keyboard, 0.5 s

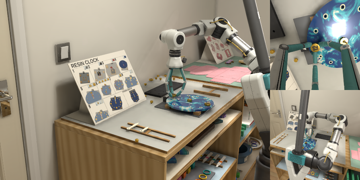R 202 521 1577, 0 100 -1, 23 -1 -97, 24, tips 0 -17 199, 17 9 199, -17 10 199. Base. Camera 1418, 0 30 95, 100 0 0

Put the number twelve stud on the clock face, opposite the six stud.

> f5 x15
